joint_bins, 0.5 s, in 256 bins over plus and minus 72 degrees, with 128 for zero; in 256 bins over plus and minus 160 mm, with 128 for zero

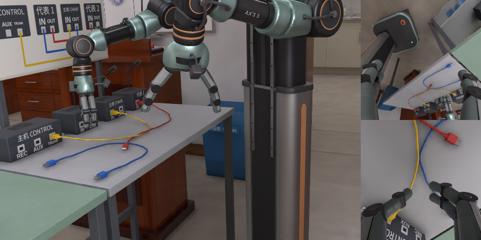R joints -13 23 91 28 -76 -83, 348 -356 864, 4 8 -100, 12 99 8, 29, tips 0 -23 146, 12 22 147, -12 22 147. L joints -14 1 120 24 -108 165, 316 157 999, -7 -36 -93, 93 -36 7, 126, tips 0 75 145, 12 -74 147, -12 -74 147. Torso joints 932. Base. Camera 765 881 1194, -50 -82 -26, -84 53 -6

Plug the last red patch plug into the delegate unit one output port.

110 110 145 104 127 51 57 128 128 128 128 128 128 128 128 128 128 128 128 128 128 128 255 128 128 128 128 128 128 128 128 128 128 128 128 128
